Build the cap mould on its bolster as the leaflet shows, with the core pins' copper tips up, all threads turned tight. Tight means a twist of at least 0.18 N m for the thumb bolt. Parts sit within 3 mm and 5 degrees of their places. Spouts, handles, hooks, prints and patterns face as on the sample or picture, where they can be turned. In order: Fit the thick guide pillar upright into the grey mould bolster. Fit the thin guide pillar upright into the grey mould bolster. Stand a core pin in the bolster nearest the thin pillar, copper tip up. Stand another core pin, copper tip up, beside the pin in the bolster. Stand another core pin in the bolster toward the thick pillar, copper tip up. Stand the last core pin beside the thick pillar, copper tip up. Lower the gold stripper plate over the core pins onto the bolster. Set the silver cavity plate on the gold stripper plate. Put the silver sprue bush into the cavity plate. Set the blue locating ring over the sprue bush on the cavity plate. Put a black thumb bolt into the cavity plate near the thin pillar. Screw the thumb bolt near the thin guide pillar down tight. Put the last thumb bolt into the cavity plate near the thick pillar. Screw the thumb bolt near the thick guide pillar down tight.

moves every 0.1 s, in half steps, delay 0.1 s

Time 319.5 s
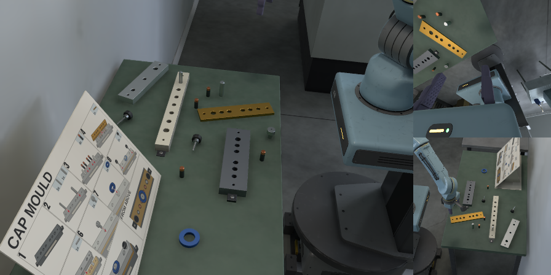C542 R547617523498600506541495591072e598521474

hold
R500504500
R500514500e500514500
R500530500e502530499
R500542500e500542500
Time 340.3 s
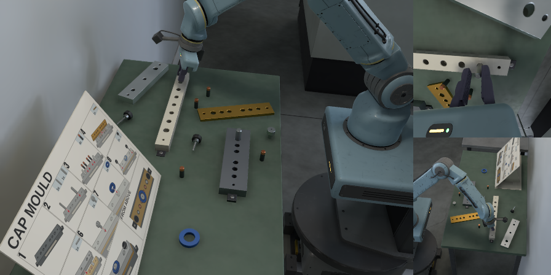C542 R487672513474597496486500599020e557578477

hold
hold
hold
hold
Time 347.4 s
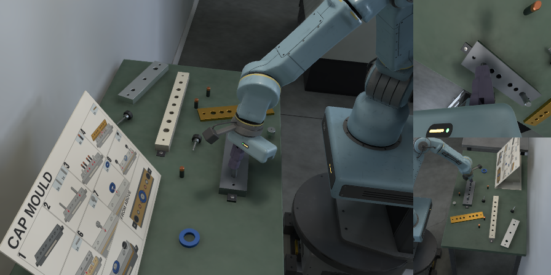C542 R521669416482597482431500573000e590565440

R451470511503500497500
R428480517503500497500
R412498519505498495500
R408508520505498495500e427546496
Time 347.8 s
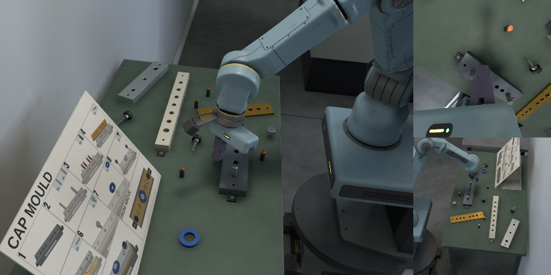C542 R509664418484598485431500573000e586568439

R418518517505500497500e432546499
R434520515503500497500e446542498
R457518509
R477514506
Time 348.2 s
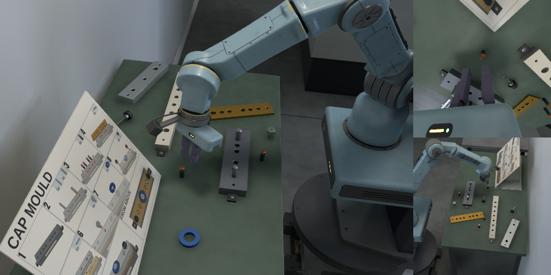C542 R493668422488599488431500572020e572577438

R492506502
hold
hold
R500500500502500499500
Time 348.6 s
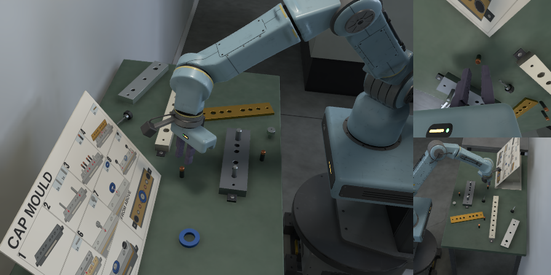C542 R491669422488598488431500572020e569580438

hold
hold
R499508498
R499516498
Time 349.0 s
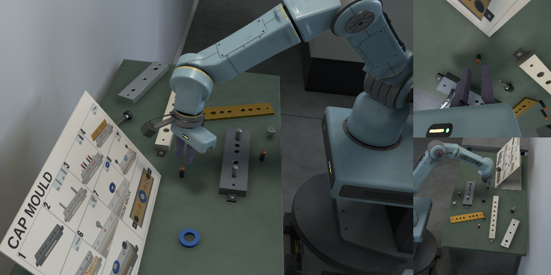C542 R491669422488599489431500572020e569580438

R499526496498500501500
R497532497
R499532496
R501526496
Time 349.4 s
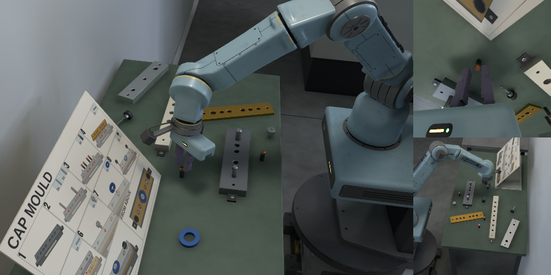C542 R491675422488598488431500572020e567582437

R501516498
R501508498
hold
hold
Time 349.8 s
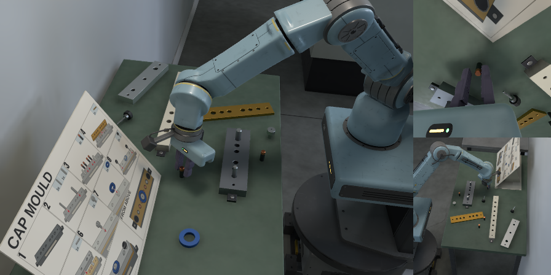C542 R491678421488598488431500572020e566584436

R500500500500498500480
hold
hold
hold
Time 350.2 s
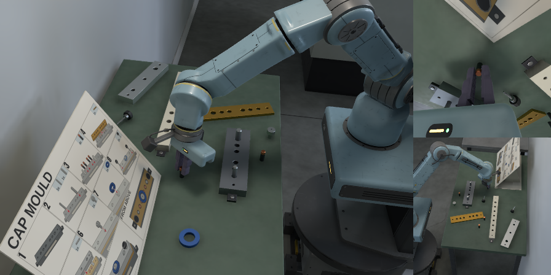C542 R491678421488598488430500571011e566584436

hold
hold
hold
hold
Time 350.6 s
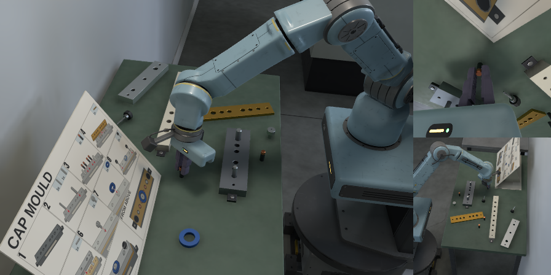C542 R491678421488598488430500571010e566584436

R502492499
R506482500
R519468501500498500500
R538456503500494500500
R563446504500490500500
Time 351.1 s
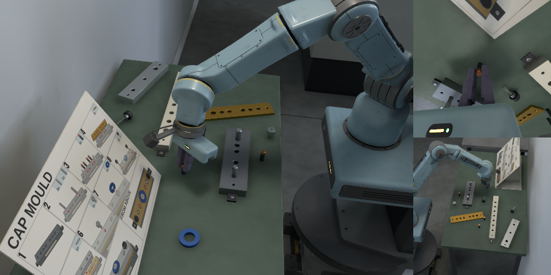C542 R493674421488598488430500571010e569581437

R583446507500488500500
R593454509500486500500
R595468508500486500500
R578492507501490498500
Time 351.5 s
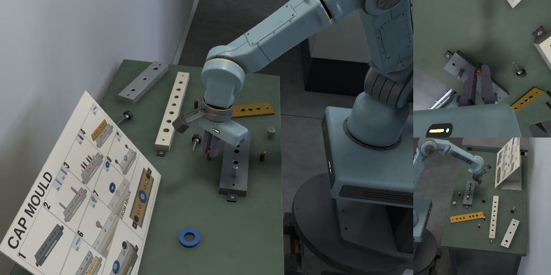C542 R509663422488598486424500565010e583568442

R557514504501492498500
R530532503
R513536501500498500500
R504532499
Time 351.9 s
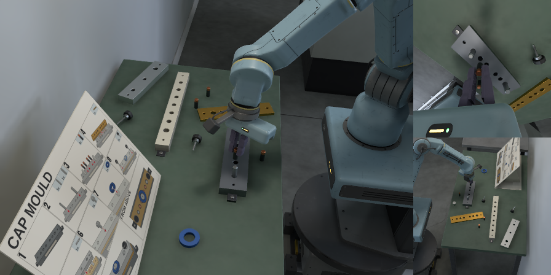C542 R522665423490598486420500560010e590563445

R502520499
R500510500
hold
hold
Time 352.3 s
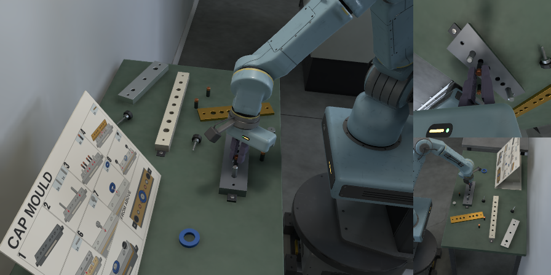C542 R523670423490598486420500560010e588565444

hold
R498502501
R498506501
R498510501
R500514500
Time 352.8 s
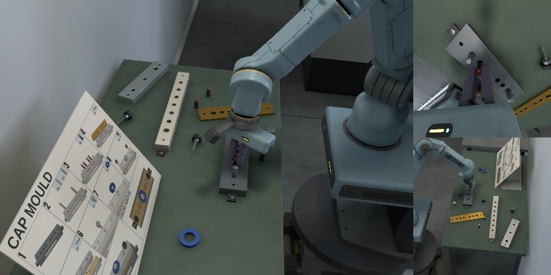C542 R522671423490598486420500560010e587565444

R500520500
R500522500
R500524500
R500532500
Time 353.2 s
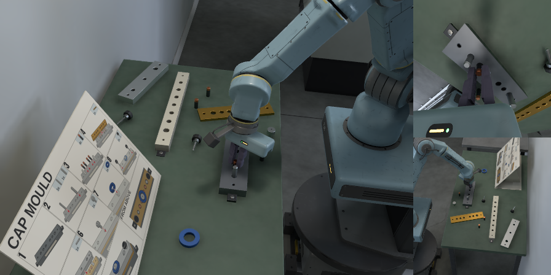C542 R522674423490598486420500560010e585566443

R500532500
R500530500
R500524500
hold
